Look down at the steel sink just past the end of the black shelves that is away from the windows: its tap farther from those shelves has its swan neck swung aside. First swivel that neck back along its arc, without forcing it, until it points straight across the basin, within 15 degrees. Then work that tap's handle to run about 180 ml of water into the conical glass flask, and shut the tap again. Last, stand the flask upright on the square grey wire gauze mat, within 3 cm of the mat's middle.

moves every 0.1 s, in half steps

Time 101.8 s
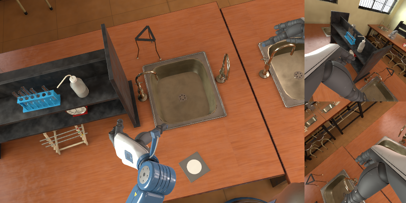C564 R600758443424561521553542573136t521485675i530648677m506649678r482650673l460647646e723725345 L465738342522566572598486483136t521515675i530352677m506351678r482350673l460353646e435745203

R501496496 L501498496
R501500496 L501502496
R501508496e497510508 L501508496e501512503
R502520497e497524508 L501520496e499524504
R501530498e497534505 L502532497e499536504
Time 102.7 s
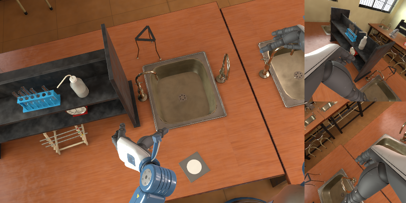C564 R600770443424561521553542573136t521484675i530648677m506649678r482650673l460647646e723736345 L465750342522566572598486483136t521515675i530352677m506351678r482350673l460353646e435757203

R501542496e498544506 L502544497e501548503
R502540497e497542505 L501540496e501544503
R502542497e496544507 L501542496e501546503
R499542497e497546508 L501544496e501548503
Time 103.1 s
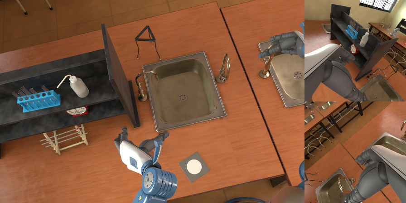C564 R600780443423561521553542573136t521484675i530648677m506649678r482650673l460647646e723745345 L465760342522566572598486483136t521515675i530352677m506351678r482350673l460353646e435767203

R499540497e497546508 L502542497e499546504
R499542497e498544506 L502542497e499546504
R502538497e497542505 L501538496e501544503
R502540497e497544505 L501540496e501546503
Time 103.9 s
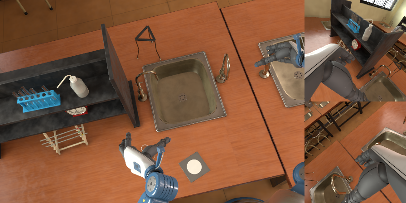C564 R600798443423561521553542573136t521484675i530648677m506649678r482650673l460647646e723764345 L465778342522566572598486483136t521515675i530352677m506351678r482350673l460353646e435785203

R501544496e497548505 L501546496e501550503
R501542496e498548506 L501544496e501550503
R501538496e498546506 L502540497e499546504
R501532498e496542507 L502532497e499540504
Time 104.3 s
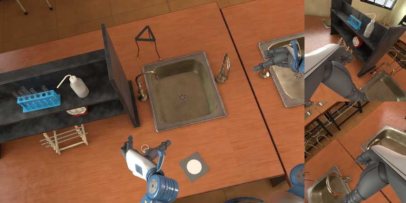C564 R600807443423561521553542573136t521484675i530648677m506649678r482650673l460647646e723773345 L465787341522566572598486483136t521515675i530352677m506351678r482350673l460353646e435795203

R501520498e496532507 L501522498e502528504
R502508497e497516505 L499508497
hold
R501498496
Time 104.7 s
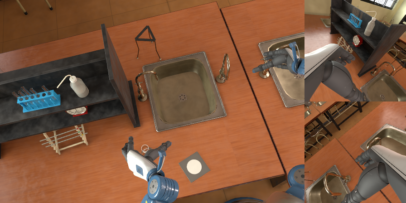C564 R600810443423561521553542573136t521484675i530648677m506649678r482650673l460647646e723778345 L465790342522566572598486483136t521515675i530352677m506351678r482350673l460353646e435798203

hold
hold
hold
R503498499506494502500t500502501i500498501m500497500r500497500l500498501 L500506493502498501500t500498501i500502501m500503500r500503500l500502501
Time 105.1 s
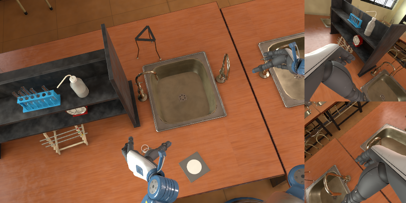C564 R600810443424561521553542573136t521484675i530648677m506649678r482650673l460647646e723777345 L465790342522566572598486483136t521515675i530352677m506351678r482350673l460353646e435798203

R506498502512486503500t500506501i500494501m500494500r500494500l500496502 L499514487503498502500t500494501i500506501m500506500r500506500l500504502
R509498504518478505500t500509501i500491501m500491500r500491500l500494503 L498526484506496502500t500491501i500509501m500509500r500509500l500506503
R511498505522474507500t500510501i500492500m500490500r500490500l500494503 L496532481506494502500t500490501i500508500m500510500r500510500l500506503
R513500506526470508500t500510500i500495498m500489500r500490500 L496536481508492503500t500490500i500505498m500511500r500511500
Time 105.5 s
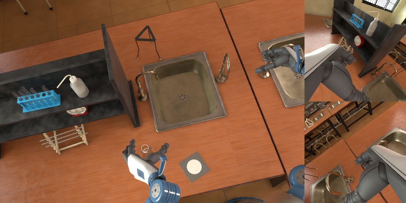C564 R601810444419557516541535584123t522494677i530637679m506640678r482640673l460641649e727784341 L464795339519564574598488485123t522506677i530363679m506360678r482360673l460359649e434802200

R512500508526470508500t500510500i500494499m500489500r500490500l500497502 L495536479508494503500t500490500i500506499m500511500r500511500l500503502
R512500508526470508500t500510500i500492500m500489500r500489500l500496502 L496536481508494503500t500490500i500508500m500511500r500511500l500504502
R512498508526470508500t500511500i500490500m500489500r500489500l501495502 L495536479506494502500t500489500i500510500m500511500r500510500l501505502
R509498508527470506500t500511500i500490500m500489500r500489500l501494503 L495536479506492502500t500489500i500510500m500511500r500510500l501506503
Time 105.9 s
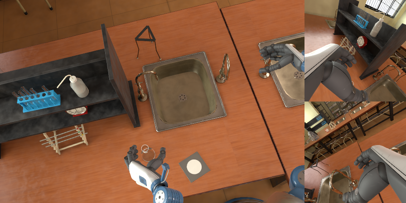C564 R602810446414550507520520596098t522507677i530628678m506625678r482626673l460635652e731795337 L463802336514560578599491490098t522493677i530372678m506375678r482374673l460365652e433808195

R506498509527470506500t500511500i500490500m500489500r500489500l501494503 L495536479508494503500t500491500i500510500m500505500r500505500l500506503
R501498506527470504500t500510500i500490500m500490500r500489500l500492503 L496536481508494503500t500497500i500505500m500504500r500505500l500508503e500528478
R497496505527472499500t500509500i500489500m500490500r500489500l500492502 L495538479506494502500t500502500i501500500m500501500l500508502e501522477
R492494504527472496500t500509500i500489500m500490500r500490500l500491501 L496536481506494502500t500496500i500502500m500503500l500508501
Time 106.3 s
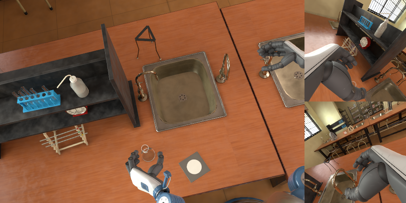C564 R603810447413548498498501600072t521520677i530615678m506612678r482612673l461626655e732809339 L461810333509557582600493494084t522486677i530380678m506381678r482381673l461374655e433813190

R489496505528472495500t500508500i500495500m500495500r500495500l500490500 L496538481506494502500t499500500i500501500m500501500l500501500
R486496503528472495500t500502500i500495500m500496500r500497500l500490500 L495536479508492503500t500498500l500502500
R483496500529472493500t500502500i500496500l500490500 L495536479508492503500t500492500i500505500m500503500
R481494499528472490500t500500499i500498500m500499500l500492500 L496536481508492503500t500499500i500501500m500501500
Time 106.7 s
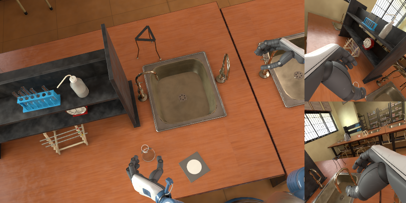C564 R600810448416554491478482596058t522526677i530606678m506605678r482606673l461613655e729821347 L460817329504552585600495498079t521483677i530382678m506383678r482382673l461378655e434820186

R478492500529474489500t500508499i500496500m500497500 L495536482506494502500t500501500m500499500
R476492500529474489500t500501500i500499500m500499500l500501500 L495536482506494502500m500499500e505526486
R475494498529474489500t500503500i500497500m500499500l500500499 L495538482508494503500m500499500e506526485
R473494496529476486500t500498501i500501500m500501500 L495536482507494504500
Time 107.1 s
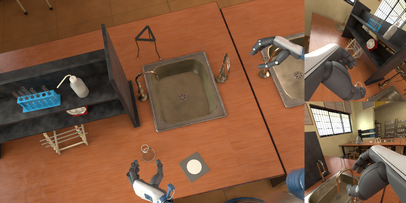C564 R596810448423563488459466585052t521530676i530604678m506603678r482606673l461609655e724827356 L458825327499548588600496503079t521484677i530383678m506383678r482382673l461379655e434826182

R471492497529476486500m500501500l500499500 L495538482508494503500
R469492496529476486500 L494538484506494502500
R469494496530476484500 L496540485506494502500
R470494494530478484500 L496538488506492502500e504530493
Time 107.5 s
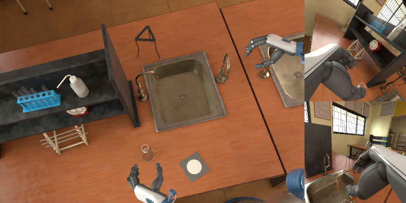C564 R590810448433574490441456568054t521528677i530605678m506604678r482606673l461608655e719827365 L457832324495544590600498506080t521484677i530383678m506383678r482382673l461379655e436833178

R468492493530478484500 L496538488508492503500e506530494
R467492492530478484500 L495538489506494502500
R466494494530478484500 L494538491506496502500
R466494494530480484500 L495540497506496502500
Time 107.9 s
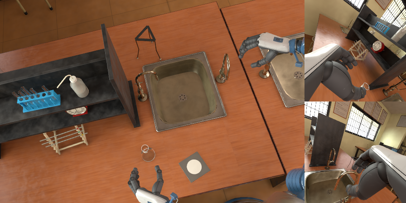C564 R584809448444583497427452548054t521528677i530605678m506604678r482606673l461608655e713825373 L456840322491540591599499511080t521484677i530383678m506383678r482382673l461379655e437839176

R467494492530480484500e466492540 L494540501505494503500
R467494492530478484500 L496538507
R467494492530478481500 L495534514502498501500e507540514
R465494491530478481500 L495530518e513550521
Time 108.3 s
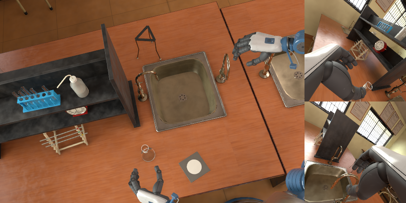C564 R577809448454589507415454526054t521528677i530605678m506604678r482606673l461608655e707823380 L454848324488538592599501513080t521484677i530383678m506383678r482382673l461379655e439846177

R465494491530478484500 L495530521
R468494490530478484500 L497530522
R470496491530480484500 L497526522
R472496491526482486500 L499524519
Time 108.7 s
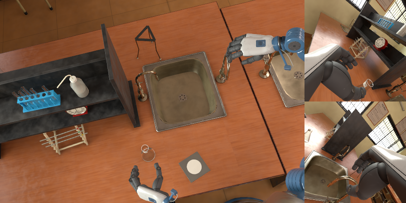C564 R571809448464591520408462504054t521528677i530605678m506604678r482606673l461608655e700819387 L454854329488538592599500513080t521484677i530383678m506383678r482382673l461379655e440853181

R478496493519486489500 L497518515
R485496494513490492500 L499512509
R491496496509494494500 L501506506
hold
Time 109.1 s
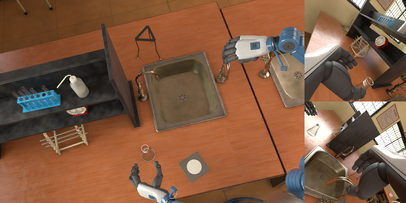C564 R567809448468591527405469493054t521528677i530605678m506604678r482606673l461608655e697817390 L453858332488538592599500513080t521484677i530383678m506383678r482382673l461379655e441856183

R501496496503498499500
L499498497
hold
hold
hold
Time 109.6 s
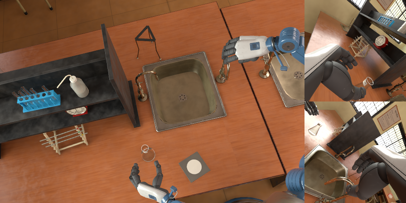C564 R567809448468591528405469492054t521528677i530605678m506604678r482606673l461608655e697817390 L453858332488538592599500513080t521484677i530383678m506383678r482382673l461379655e441856183

hold
R501496496 L501496496
R502494494
L501496496
hold
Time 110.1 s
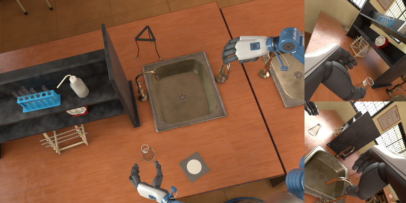C564 R568808447468591528405469492054t521528677i530605678m506604678r482606673l461608655e697817390 L453857332488538592599500513080t521484677i530383678m506383678r482382673l461379655e441856183

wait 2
R496508502t500504500i500496500m500497500r500497500l500497500 L499504512
R491520506500498500500t500506500i500495500m500495500r500495500l500495500 L497512529e499506533
R487534513500496500500t500506500i500495500m500495500r500495500 L495520547e505522549
R485540514500494500500t500505500i500495500m500495500r500495500l500495500 L491522557501498498500e515548556
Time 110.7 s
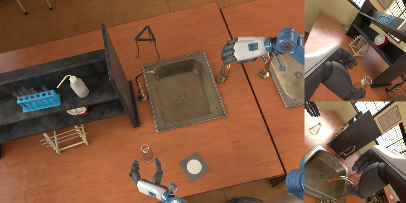C564 R566812449468591527405469490045t522534677i530600678m506600678r482601673l461604655e696817390 L453860338488538592599501513080t521484677i530383678m506383678r482382673l461379655e441858188

R487536513t500505500i500495500m500495500r500495500l500495500 L493526560e518552558
R490528508500496500500t500505500i500495500m500495500r500495500l500495500 L494526559e514536558
R494516506t500505500i500494500m500495500r500495500l500495500 L494518549e508518549
R496512502t500505500i500494500m500495500r500495500l500495500 L496516538e506512541
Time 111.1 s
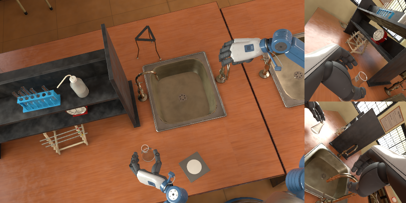C564 R563819452467591526406470488033t522540677i529594678m506594678r482595673l461598655e696817391 L451865350488538592599500514080t521484677i530383678m506383678r482382673l461379655e444865199

Rt500505500i500494500m500495500r500495500l500495500 L496510527
Rt499505500i500494500m500495500r500495500l500495500 L498506518
Rt499505500i500494500m500495500r500495500l500495500 L498502506
Rt500505500i500494500m500495500r500495500l500495500
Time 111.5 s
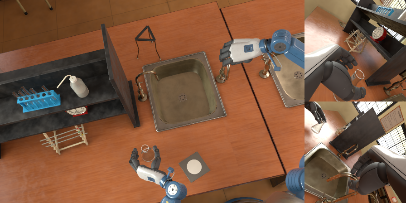C564 R563820452467591526406469488019t521546677i529586678m506587678r482589673l461592655e696817391 L451867355487537592599500514080t521484677i530383678m506383678r482382673l461379655e445866203

Rt500506500i500494500m500495500r500495500l500495500
Rt500506500i500494500m500495500r500495500l500495500
Rt500506500i500499500m500495500r500495500l500494500
Rt500503499i500496499m500499500r500494500l500494500
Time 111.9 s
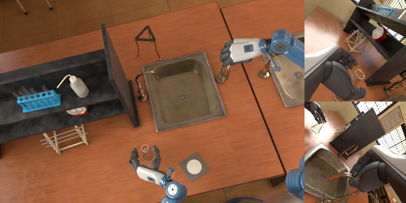C564 R563820452467591526406469488010t521550678i530582679m506583679r482582673l460585655e696817391 L451867354487537592599500514080t521484677i530383678m506383678r482382673l461379655e445866203

R499498497502504501500t501509497i500494498m500499499r500494500l501494500 L501498498t500497500i500503500m500504500r500503500l500502500
R492498497502510501500t501514495i500490497m500497498 L500498500t500495500i500505500m500505500r500505500l500503500
R483498496500522500500t501517494i499490496m500496497 L500498500i500505500m500505500r500505500l500503500
R475498495500532500500i499490496 L499500502t500496500i500505500m500505500r500505500l500503500
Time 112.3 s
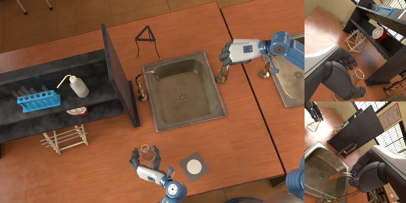C564 R562820452469591528405469495008t522552677i530581679m506583678r482577673l461579655e696817391 L451867355487537592599500514071t521480677i530387678m506387678r482386673l461382656e445866203

R471498497500538500500t501517494i499489496m500494498r500498500l500499500 Lt500496500i500505500m500505500r500505500l500503500
R470496499502540501500 Li500505500m500505500r500505500l500503500
R470496501503540499500i499488496r500498499 Lt500496500i500505500m500505500r500505500l500503500
R472498503503540499500 Lt500496500i500505500m500505500r500505500l500503500
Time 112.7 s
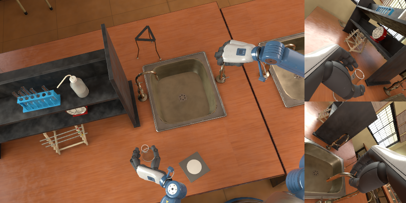C564 R556820453478591535407469521008t521552676i530581678m505582678r482575673l461578655e693815393 L450868355487537592599500514061t522476677i530393678m506394678r482392673l461386655e445866203

R472498505502540501500 Lt500496500i500505500m500505500r500505500l500503500
R473498508502542501500 Lt500496500i500505500m500505500r500505500l500503500
R473498511503542499500 Lt500496500i500505500m500505500r500505500l500503500
R472498513503540499500 Lt500495500i500505500m500505500r500505500l500503500
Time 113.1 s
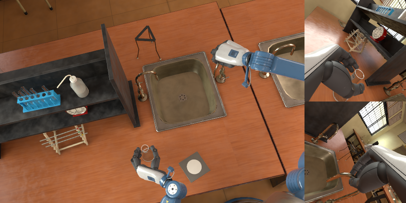C564 R551820455489591540417469547008t521552676i530581678m505582678r482575672l461578655e685813398 L450868355487537592599500514050t522471677i530400678m506400678r482399673l461390655e445866203

R475498515501540498500 Lt500495500i500505500m500505500r500505500l500503500
R477498516501540498500 Lt499495500i500505500m500505500r500505500l500503500
R479498517501540498500 Lt499495500i500505500m500505500r500505500l500504500
R479498520501542498500e424484533 Lt500495500i500505500m500505500r500505500
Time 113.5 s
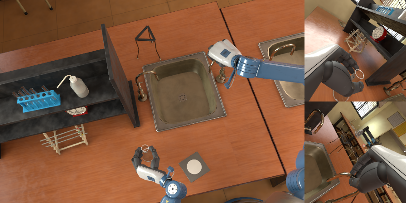C564 R547820459500591542434469568008t522552676i530581678m505582678r482574672l461578655e673811405 L450868355487537592599500514037t521465677i530406678m506406678r483405673l461394655e445866203

R481496521501542498500e421478531 Lt500495500i500506500m500505500r500505500l500504500
R483496522502540497500e418478529 Lt500495500i500506500m500505500r500505500l500504500
R487498520502536497500e425488524 Lt500499500i500501500m500501500r500505500l500504500
R489498517502530497500 Lt500493498i500503499m500501499r500505500l500506500
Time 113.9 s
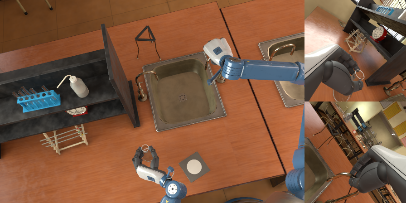C564 R544820464512591540455469584008t522552676i530581678m505582678r482574672l461578655e659807411 L450868355487537592599500514031t521463677i530410679m506410679r483411673l461399655e445866203

R492496512503524499500 Lt501486496i500505498m500502498l500509500
R497496508503516499500 Lt501482495i500508497m500504498l500510500
R498496503501510498500 Lr500502499l500509500
R500496500 L501498498i499509497m500506498r500503499
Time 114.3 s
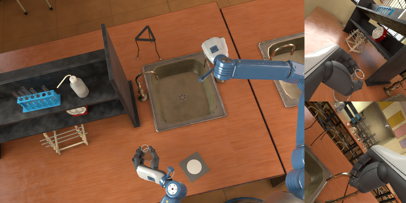C564 R543820466517591538466469589008t522552676i530581678m505582678r482574672l461578655e652807413 L450868355487538592599500514029t522460676i530410678m506410678r482413673l460410656e445866203

hold
hold
Li500509498
Rt500512496i500491497m500497498 L501496498t501483496i500510498
Rt500504499i500497499m500499499 L501488498t501482495
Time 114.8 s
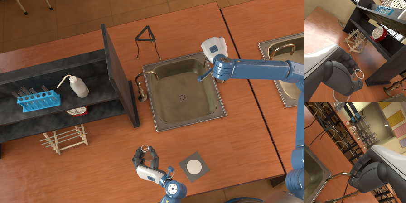C564 R543820466518591538466469589008t522552676i530581678m505582678r482574672l461578655e651806413 L450868355487538592599500514029t522460676i530410678m506410678r482414673l460412656e445866203

R501494496t500499500i500501500m500501500 L501476498
R501492496r500501500l500501500 L503458499i499511497e492480512
R499490494t500499500i500501500m500501500r500502500l500502500 L508448506500502500500e490474518
R498484492m500501500 L523452527502508501500e494476534
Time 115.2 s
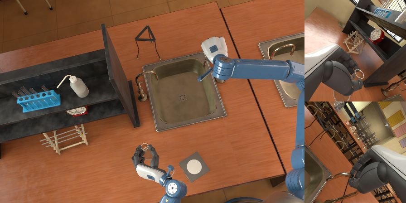C564 R543819466518591538467469589012t522550677i530583679m505583678r482575672l461579655e651806413 L451861356488537592599500513028t522460676i529410678m506410678r482415672l460412656e444863205

R496478488t500498500i500503500m500503500r500504500l500504500 L537468549500514500500e499486548
R495464482500498500500t500494500i500506500m500506500r500509500l500508500 L545480562500516500500e502492554
R496454473502496497500t500491500i500509500m500509500r500510500l500509500 L548486564500518500500e506494555
R507454464507488490500t500489500i500510500m500511500r500511500l500514500 L548492564500518500500e507496551
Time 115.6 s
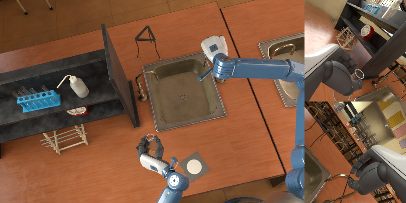C564 R542814463518590539465469588023t522545677i530589679m505589678r482584672l461587655e649804414 L460857368497538593600500503028t522460676i529410678m506410678r482415672l460412656e444861215

R521464459512478482500t500489500i500511500m500511500r500512500l500515500 L548492564502518501500e509496552
R533480462513472477500t500489500i500511500m500511500r500513501l500516500 L550494565502518501500e510496553
R535494466513472477500t500489500i500511500m500510500r500514501l500514500 L553496565500518500500e511496551
R535502470513472477500t500489500i500510499m500511500r500514501l500512500 L550496565500518500500e511494551
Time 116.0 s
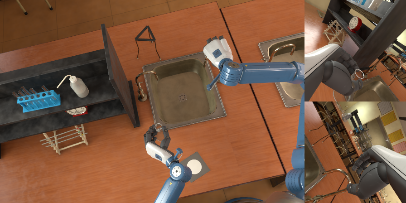C564 R547809457523583550446468578051t521531677i530603679m505603678r482600673l461606655e656804412 L471856381509538592600500490028t522460676i529410678m506410678r482415672l460412656e446860226

R532506471513472477500t500489500i500510499m500511500r500514500l500511500 L548498564500518500500e513494552
R530512474513472477500m500507500 L547498566502518501500e514494551
R527518477513474477500i500504500 L548498564500518500500t500482495r500502499e516494552
R526526479511474476500 L548498564500518500500e517494553
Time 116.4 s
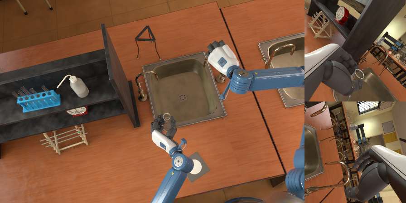C564 R553811452525574563427471562071t521520677i530613678m505613678r482613673l461617655e666808408 L482856395521538590597500478028t522460676i529410678m506410678r482415672l460412656e449858236

R523530480511472476500 L548498564500518500500e519492554
R522532481513472477500 L547498566502518501500e521490555
R523534484512472479500 L547498566502518501500e522488556
R522538486512472479500 L550500565500518500500e524488557
